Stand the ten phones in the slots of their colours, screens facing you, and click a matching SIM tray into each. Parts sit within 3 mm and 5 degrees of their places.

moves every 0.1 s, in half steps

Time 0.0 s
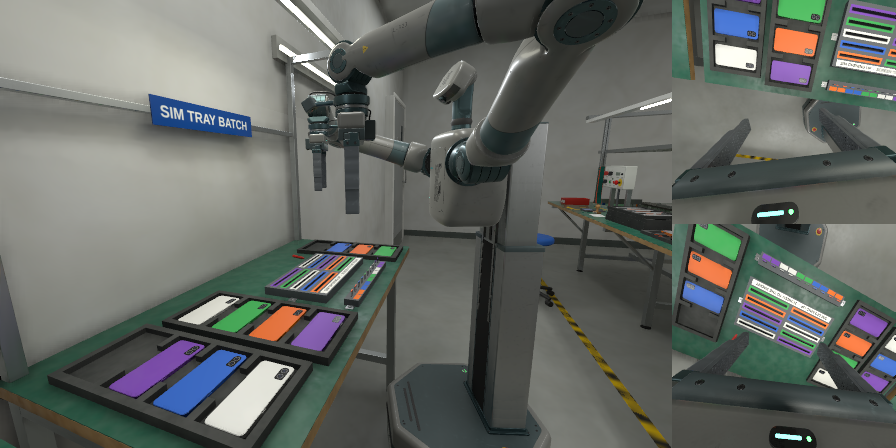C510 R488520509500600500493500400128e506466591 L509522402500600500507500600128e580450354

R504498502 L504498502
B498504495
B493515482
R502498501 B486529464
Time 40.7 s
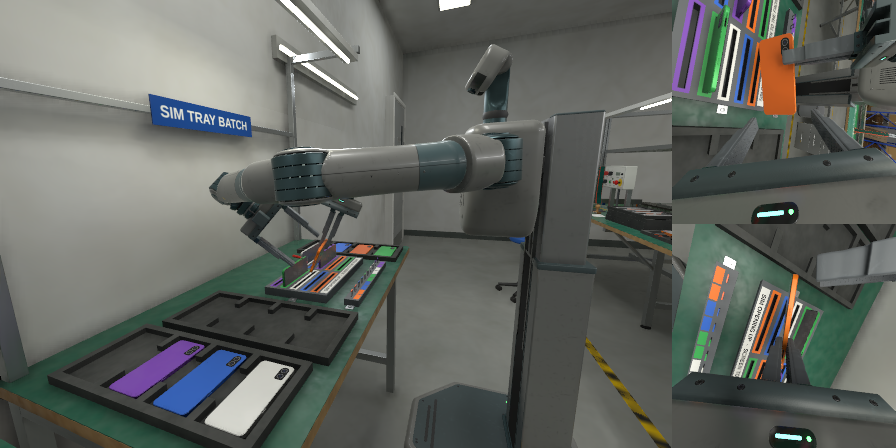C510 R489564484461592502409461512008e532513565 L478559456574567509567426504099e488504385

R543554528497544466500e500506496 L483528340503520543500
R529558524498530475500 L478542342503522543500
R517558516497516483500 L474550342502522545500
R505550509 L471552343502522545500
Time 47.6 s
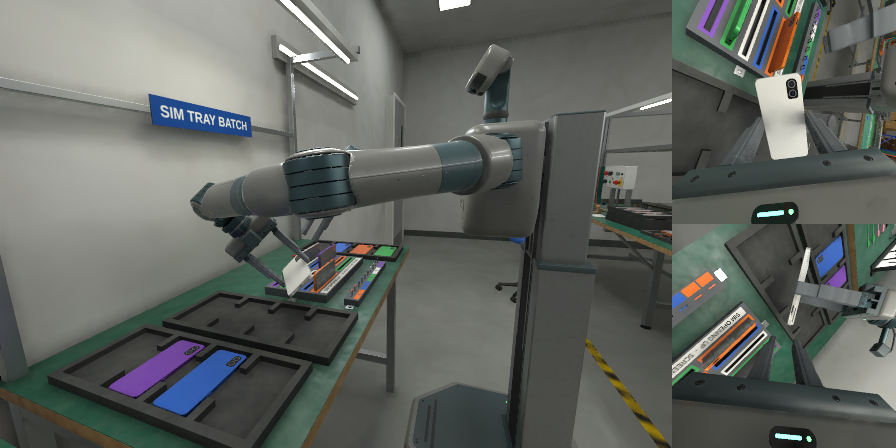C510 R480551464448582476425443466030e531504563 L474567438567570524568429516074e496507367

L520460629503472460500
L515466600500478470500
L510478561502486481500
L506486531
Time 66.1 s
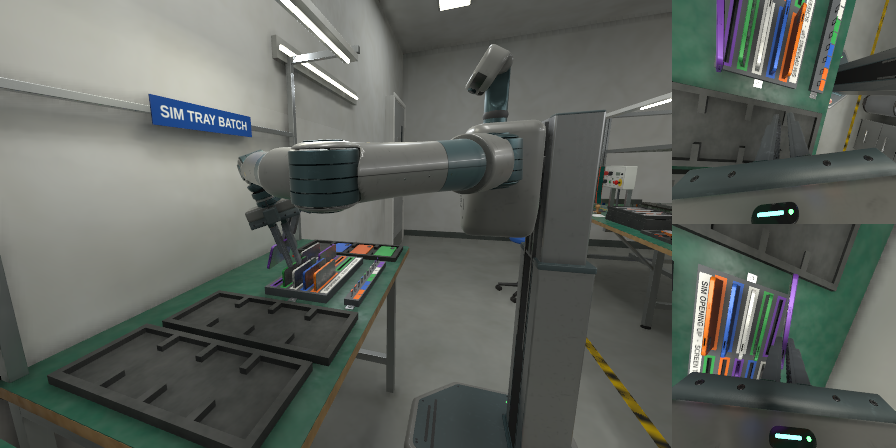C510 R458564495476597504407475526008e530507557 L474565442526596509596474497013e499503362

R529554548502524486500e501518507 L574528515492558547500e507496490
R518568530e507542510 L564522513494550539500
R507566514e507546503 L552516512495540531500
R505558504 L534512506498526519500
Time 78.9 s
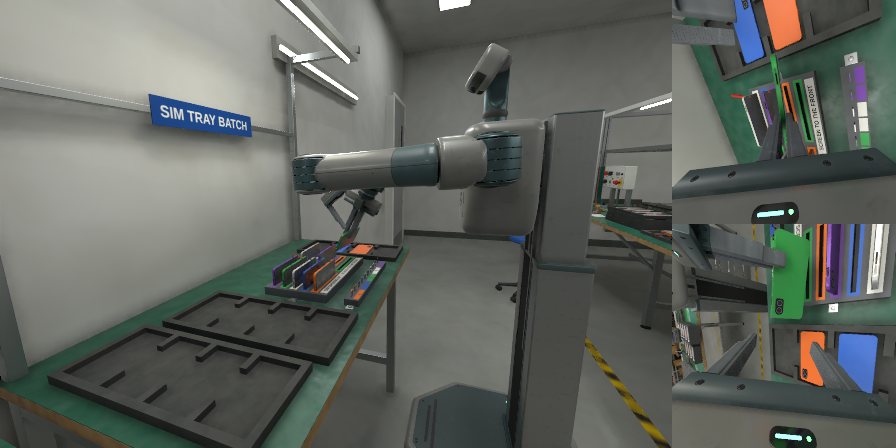C510 R520560572550579465434561543099e566498614 L509568529464591519582541460008e487505448

R559562600530480555500e623480583 L482556402474474449500
R545588572534476561500e617498571 L486558437483484464500
R531606544536476566500e608512557 L492554468
R520610529536476566500 L496542485
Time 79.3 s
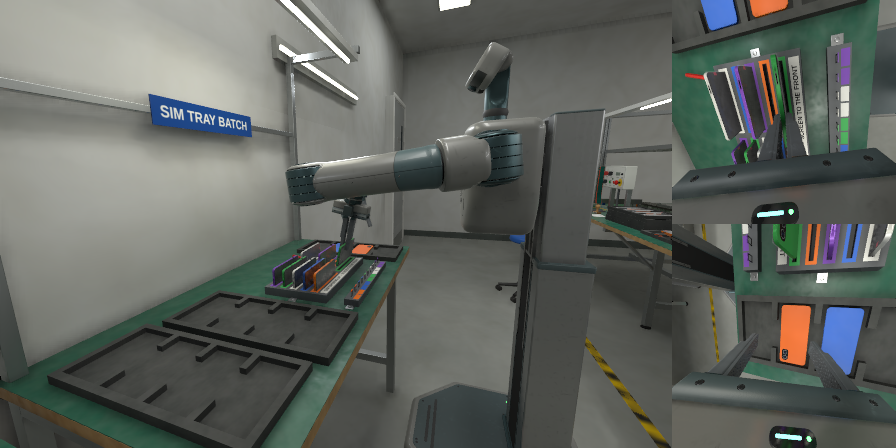C510 R527574584524596486414527542094e586496627 L507577519482598507591520465008e485511437

R515600515530480557500 L502530495499500497500
R509584509522484545500 L503512497499500497500
R505568502512490527500 L506504496497500492500
R503558499 L506502496495500487500
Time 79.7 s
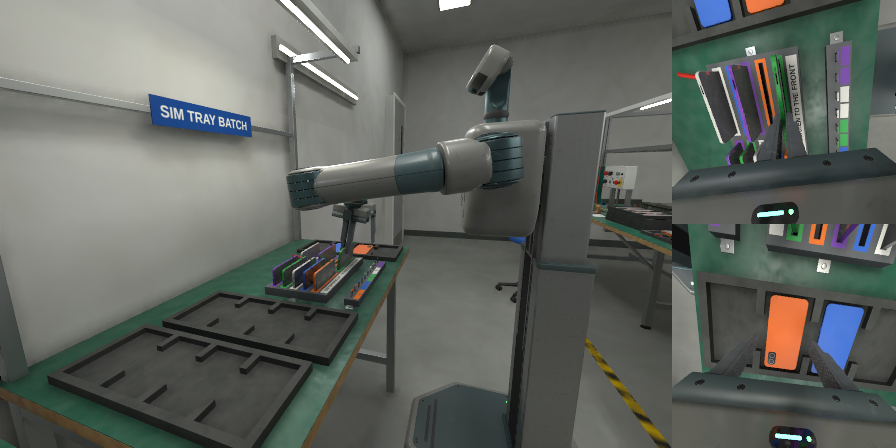C510 R529587586502600499407502537094e597501631 L507579518483598507592519465008e485513436

R501538498 L501502498492500479500
L496500500491500476500
L495504502492500479500
L493512501494500484500
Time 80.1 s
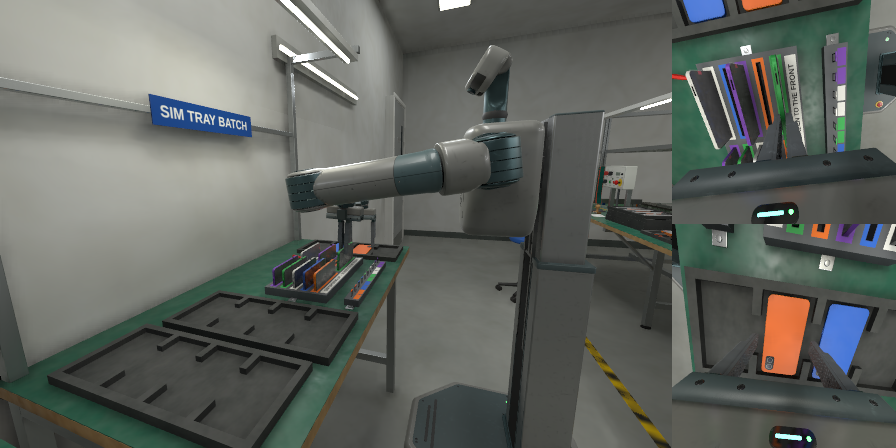C510 R528592586500600500407500536094e598504631 L506580519495600501593505464008e485514436

L493520501496500489500
L496522500497500492500
L496518500500500496500
L498508499
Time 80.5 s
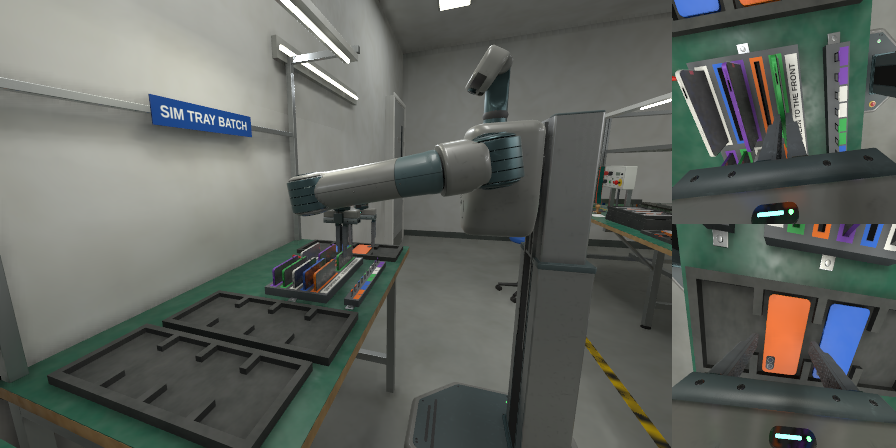C510 R529592586500600500407500536094e598504631 L505584519500600500593500464008e485517437

hold
hold
R501516498 L501500498500500500511
R501532498
R501534498
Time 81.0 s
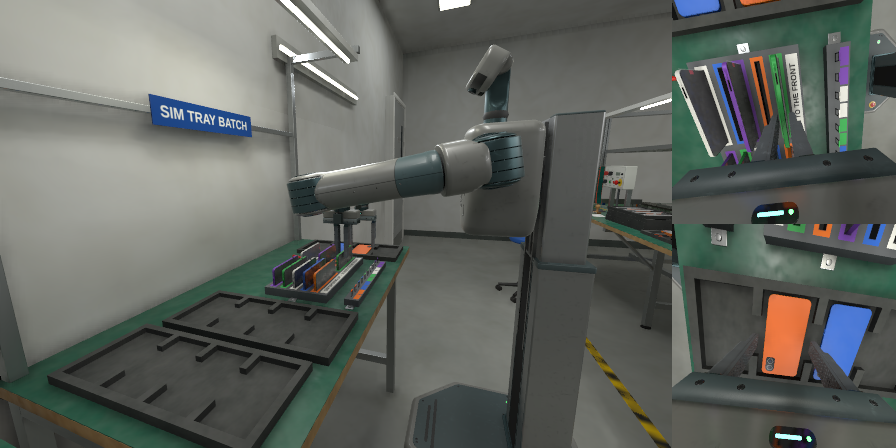C510 R529593586500600500407500536094e597505631 L505584519500600500593500464019e485517437

R499524497
hold
R502502496502500501460
R501498498502500501460
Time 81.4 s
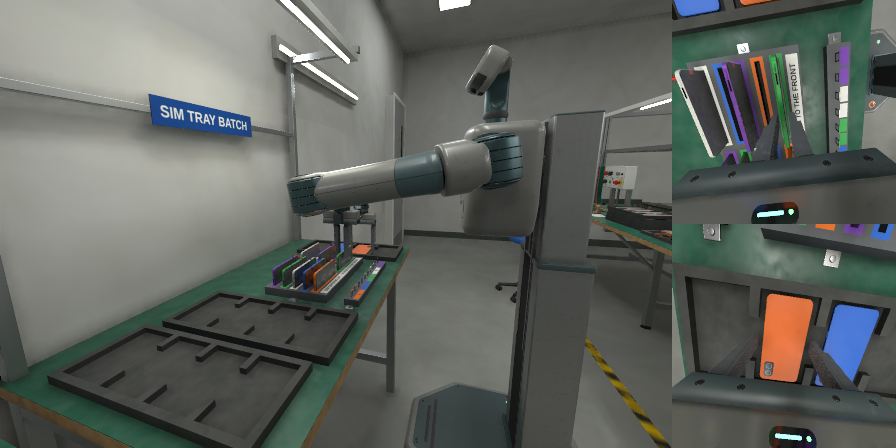C510 R528597586500600500407500536080e597507631 L505584519500600500593500464019e485517437

R501498498502500501460
R501498498500500500490
R501494498500500500490 L501494498
R501478498500500500490 L503474499e497480501
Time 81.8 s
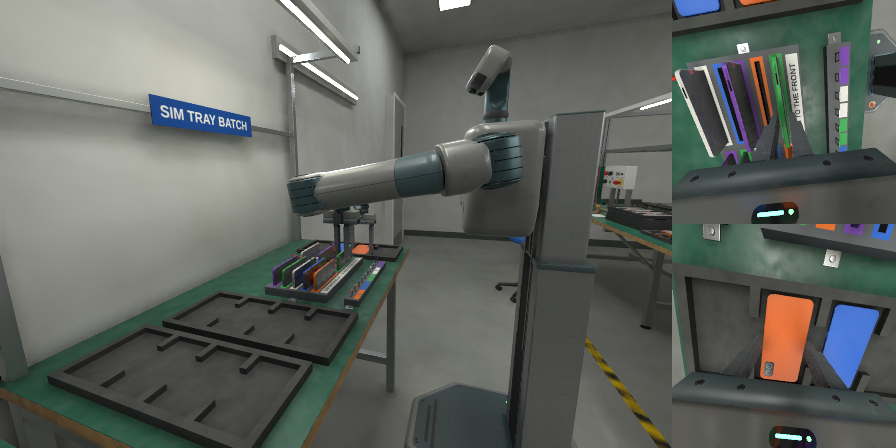C510 R528597586500600500407500536074e597507631 L505584519500600500593500464019e485517437

R500454496501500498500 L505448504504502506511
R495426481496504489500 L517428525512508523500
R490408463488508477500e451456483 L530418550523516543500
R480408441479514462500 L540416572531520559500
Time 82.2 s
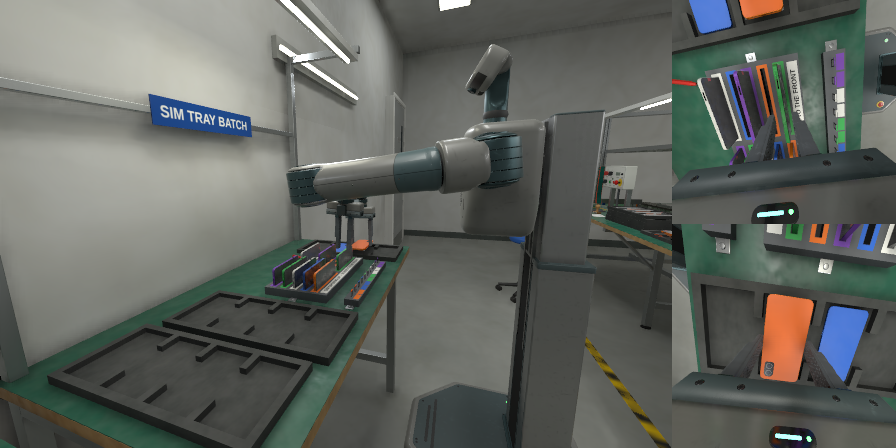C510 R528589584505600498408505538074e595503630 L507575523490599505591511461030e485510439

R473414422472518448500 L546416584536524566500
R468422409469520442500 L551418588539526570500
R465424401468520440500 L551418588540526568500
R463424401468520440500 L548426576534522561500
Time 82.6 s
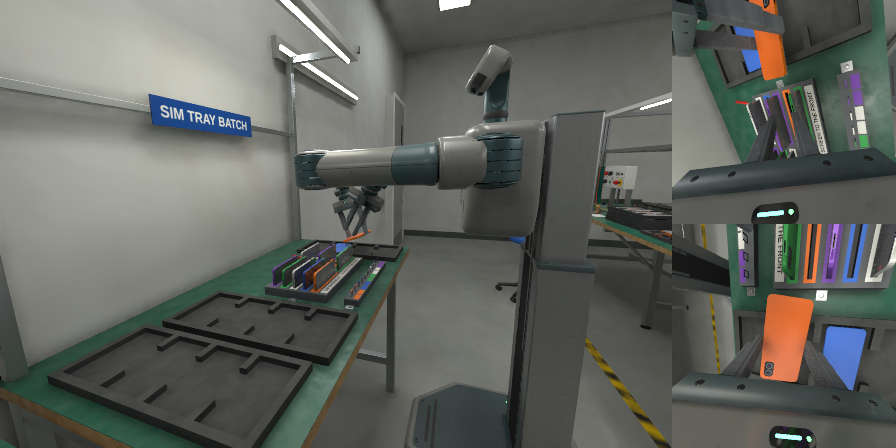C510 R523576572532593480418538543074e577499622 L514562537457586528574551456030e488501454

R464426403469520442500 L541438560527518547500
R469436416472518450500 L528458536518512530500
R476448435478514460500 L514478517
R485466459487510475500 L507490505504502506500
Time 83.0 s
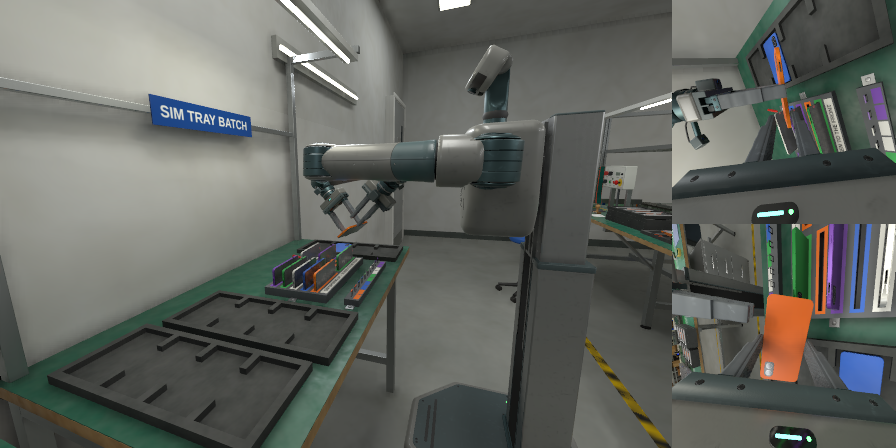C510 R517566558554575462438566542074e561502610 L519555544443571541558570458030e492497464

hold
R500492491497502497500
hold
hold
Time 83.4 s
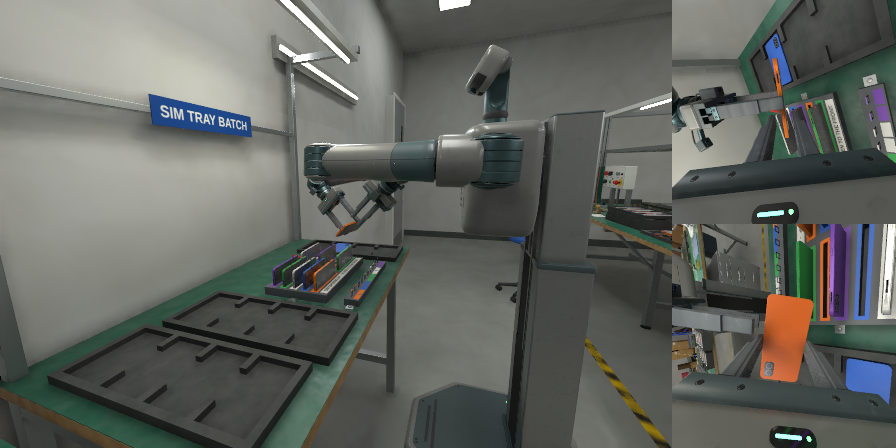C510 R517564556557571459443571542074e559503608 L519554545443571542557571458030e493497464

hold
L484518506
L470534518
L468538519
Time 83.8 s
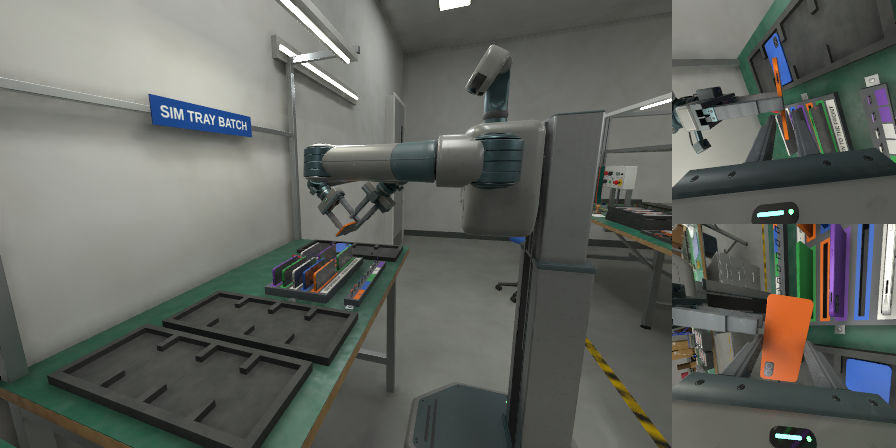C510 R516564556557571458442571541074e559503608 L518556545443571542557571458030e492499464

L474528515
hold
L495504502500500500470
hold
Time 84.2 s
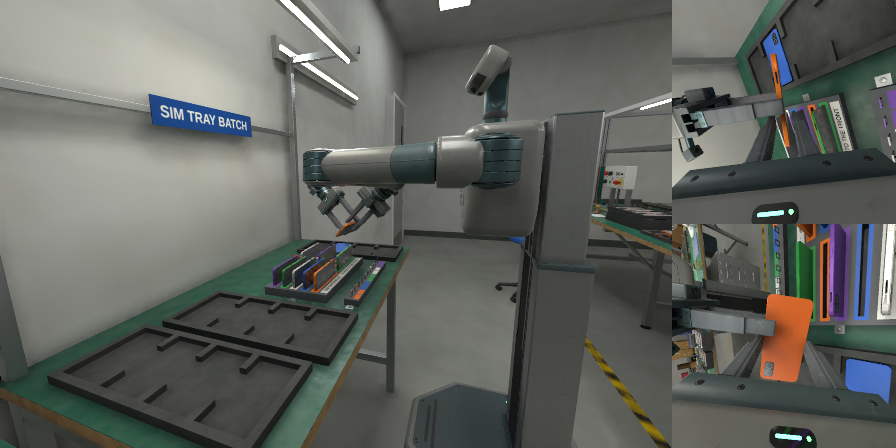C510 R516564556557571458442571541074e559503608 L514560548443571541557571458028e492501463

hold
hold
R502498496500500500525
hold
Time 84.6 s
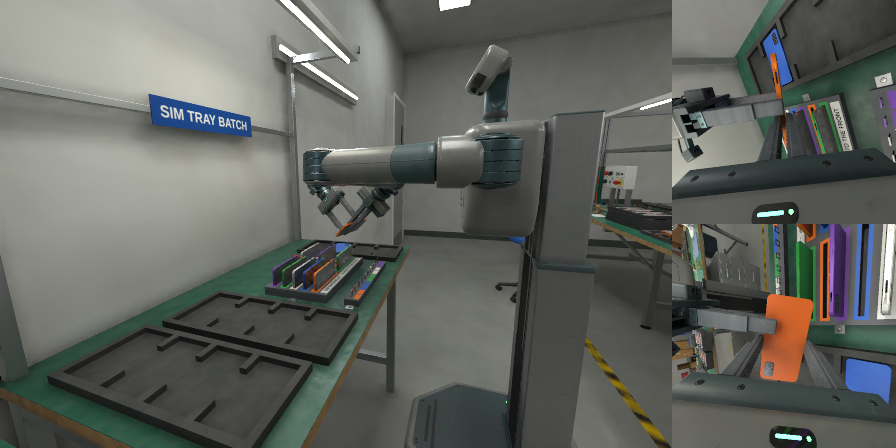C510 R516564556557571458443571541089e559503608 L514560548443571541557571458008e492501463

hold
hold
R500496500 L501498494500498500500
R491482511 L490502478495494491500
R485468528502500501500 L477506457490488478500
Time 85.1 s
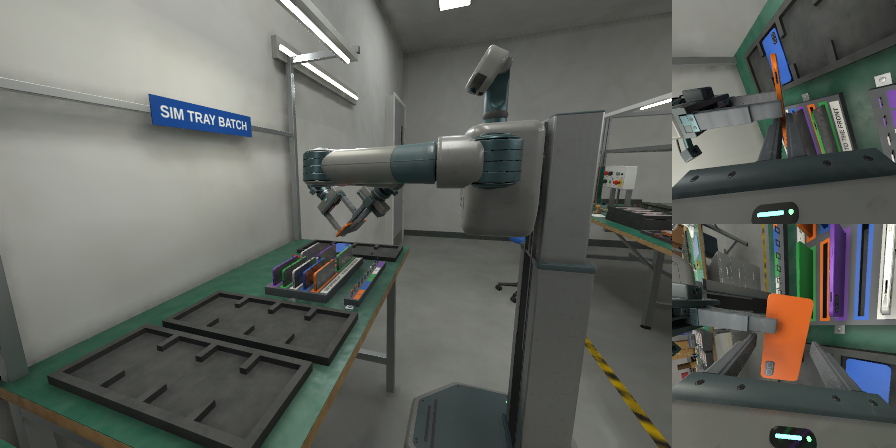C510 R516564556557571458443571541099e559503608 L514561548443571541558570458008e492501463

R502462564505496509500e518468519 L460512428480482461500e469494421
R526472599512494518495e553460548 L447514402473476447500e477494433
R536498627519488532500 L440516388469470441500e465496386
R526530638525484546500 L443518387468470438500e472510391
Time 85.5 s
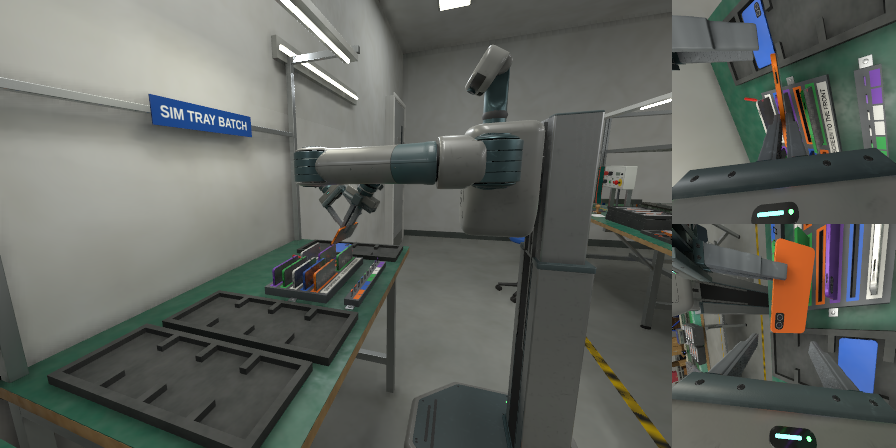C510 R518560570552577463436564543094e566497614 L506563535459588523578547458008e487500449

R489564624530480557500 L452536407475474447500
R453590602535476564500 L463556429482482461500
R427608581538476567500 L477568459490488478500
R417612568537476564500 L487568479
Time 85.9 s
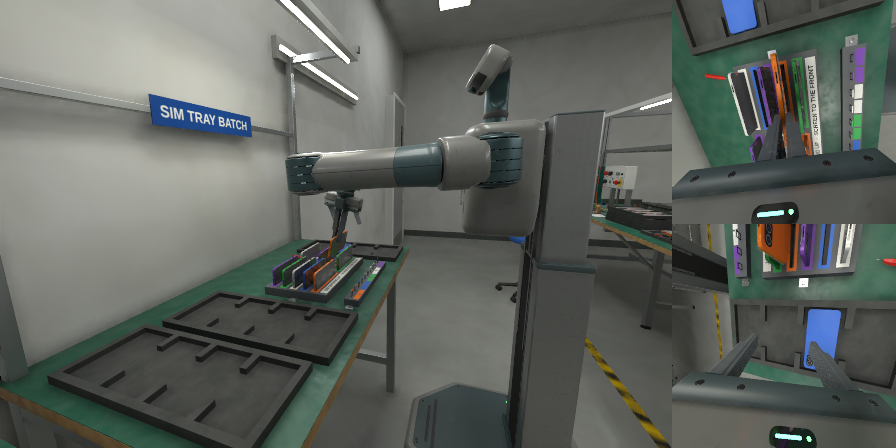C510 R513572588527595483415532543094e577497622 L499571522481598508591521464008e484505437

R426598553530480555500 L495556491
R444584537523484543500 L502544496500500500500
R467568520514490528500 L503528497
R483556508 L503514497499500497500
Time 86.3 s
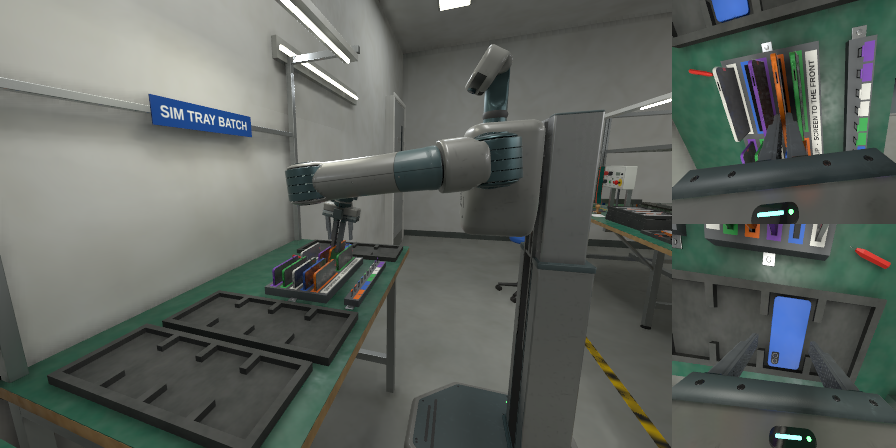C510 R503587596503600499407503537094e581502624 L498579522482598507592519465008e484511436

R494536499 L506502496499500493500
L508502497495500487500
L503502497494500480500
R501500498 L498502499492500474500
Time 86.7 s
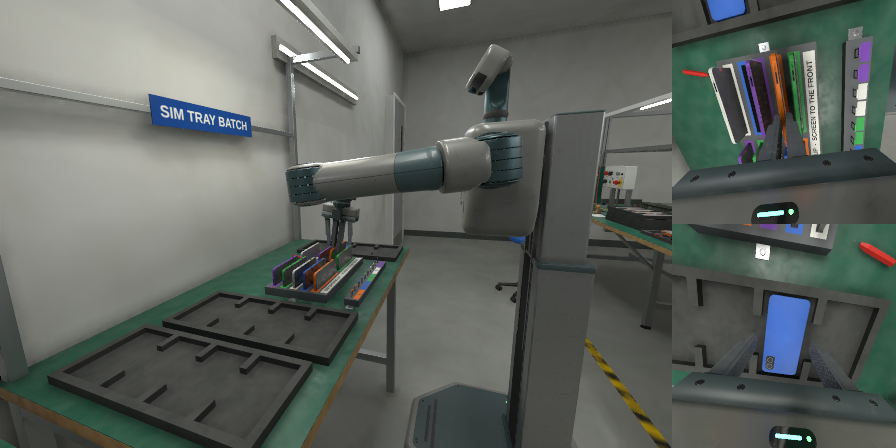C510 R502592596500600500407500536094e581505624 L498580522487599504592514464008e484511437

L493506501493500477500
L493512501495500482500
L493520501497500488500
L496522500
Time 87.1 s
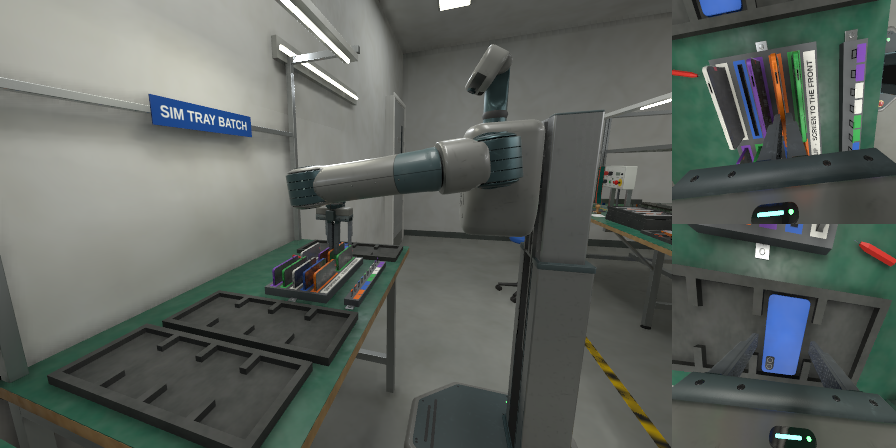C510 R502592596500600500407500536094e581505624 L497581522497600501593503464008e485513438

L496516500
L498508499499500497500
hold
L501500498500500500500
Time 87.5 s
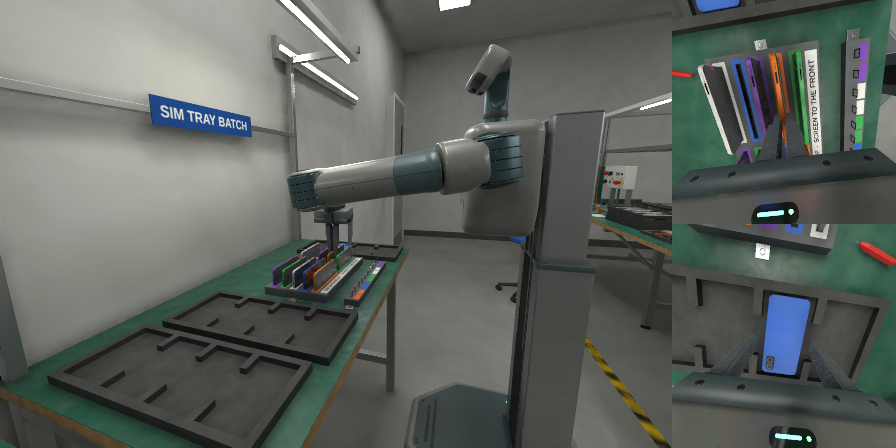C510 R503592596500600500407500536094e581505624 L496584522500600500593500464008e485514438

hold
hold
R502516496 L501500498502500501511
R502530496
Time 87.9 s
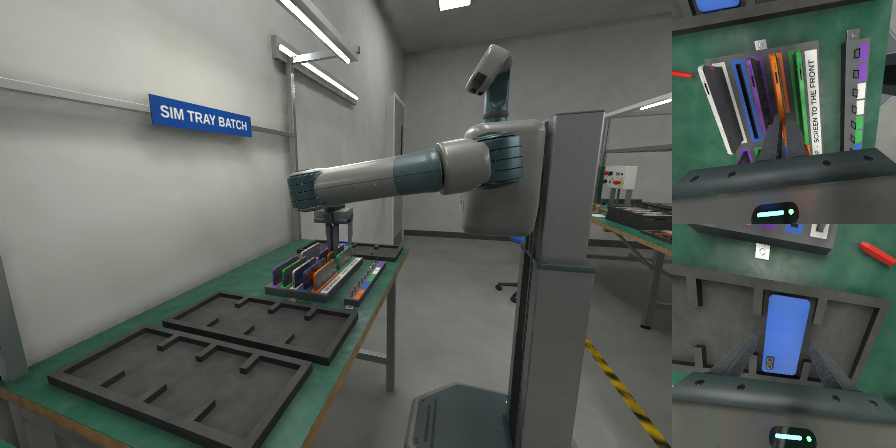C510 R503592596500600500407500536094e581505624 L496584522500600500593500464018e485514438

R503534497
R501524498 L502498496500500500500
hold
R501502498502500501460
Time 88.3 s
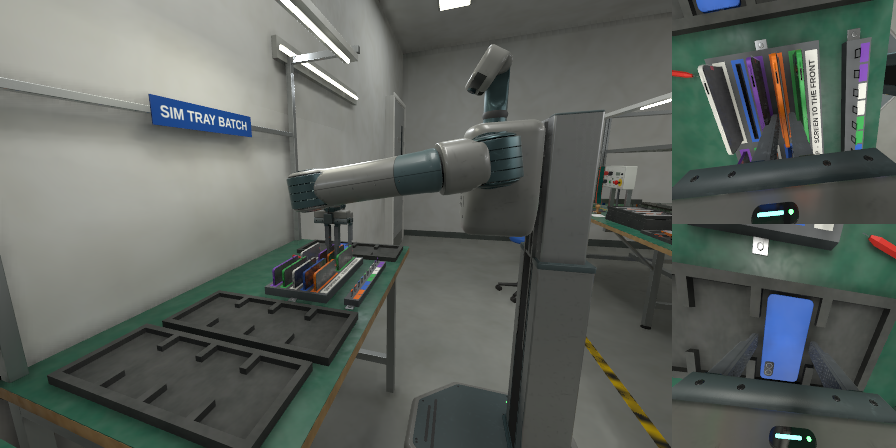C510 R503597596500600500407500536094e580507623 L496584522500600500593500464019e485515438

R501498498500500500460
R501498498500500500460 L501498498
R501498498500500500490
R501494498500500500490 L501494498
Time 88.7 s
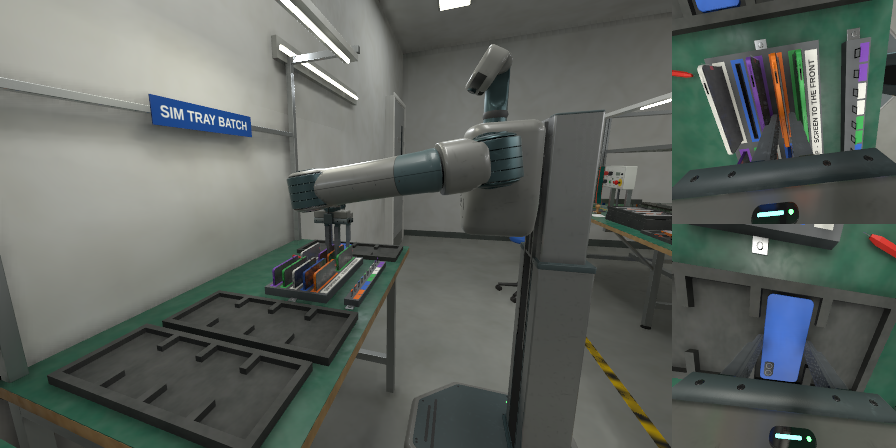C510 R503597596500600500407500536074e580507623 L496584522500600500593500464019e485515438

R501472498500500500490 L501476498
R501444494499502497500 L500456500503502503511
R496410470493508490500 L495436507512512516500e493458486
R491392437486516478500 L490426513521524531500
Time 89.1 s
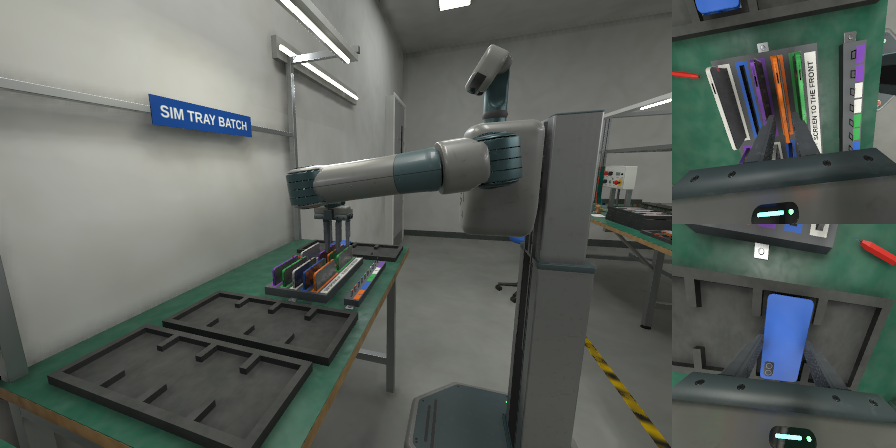C510 R502593596501600500407501536074e580505623 L496581523499600501593501464030e485511438

R482394396476528465500 L485426520532534542500
R474408366468536453500 L481430522535538548500
R468424344463540446500e375498401 L480434526538540552500
R465434336460542443500 L482434527538540552500
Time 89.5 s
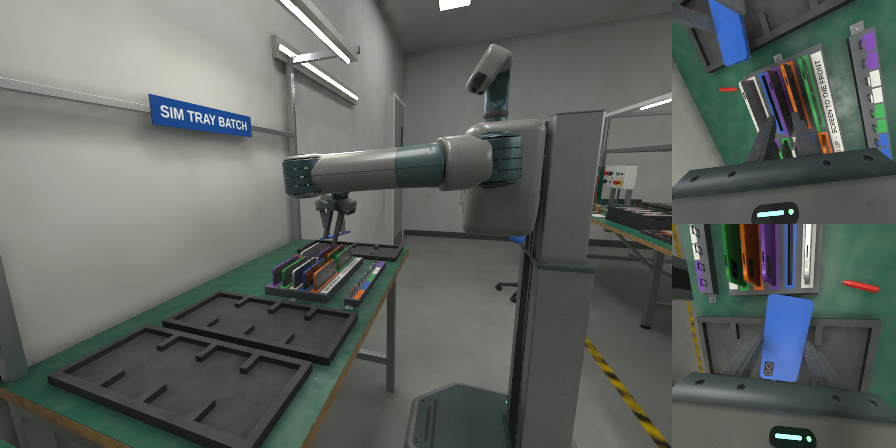C510 R499576577522596481418528550074e565501613 L493568526475594522580532449030e483505431

R465436336458544442500 L485434528538540552500
R465438340459544445500 L488432527536540551500
R471446363466536454500 L492440523531534544500e498498451
R478458392472528464500 L496452518524526535500
